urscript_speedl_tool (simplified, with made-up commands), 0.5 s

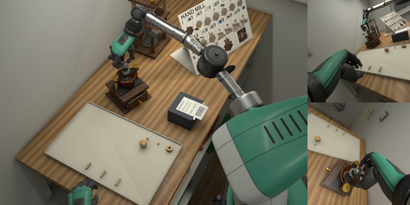R -126 956 965, 0 100 1, -74 1 -67, 13, tips 17 27 107, 17 66 108, 6 43 74, -10 40 66, -21 39 60. L -202 1036 452, 13 83 54, 20 51 -84, 16, tips 15 -32 124, 21 -62 125, 4 -62 125, -13 -63 122, -28 -65 109. Base. Camera 2004, -1 78 63, 100 1 0

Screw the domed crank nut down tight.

right: speedl(in_tool([-0.003, -0.004, 0.003, -0.01, 0.00, 1.70]), a=5)
right: rq_move(255)
right: set_thumb([0.001, 0.004, -0.004])
right: set_index([0.003, -0.012, -0.004])
right: set_middle([0.000, -0.002, -0.003])
right: set_ring([0.000, 0.000, -0.004])
right: set_little([-0.001, 0.000, -0.004])
left: speedl(in_tool([0.000, 0.000, 0.000, 0.00, 0.00, 0.00]), a=5)
left: rq_move(213)
left: set_thumb([0.000, 0.000, 0.000])
left: set_index([0.000, 0.000, 0.000])
left: set_middle([0.000, 0.000, 0.000])
left: set_ring([0.000, 0.000, 0.000])
left: set_little([0.000, 0.000, 0.000])
set_base([0.000, 0.000, 0.000])
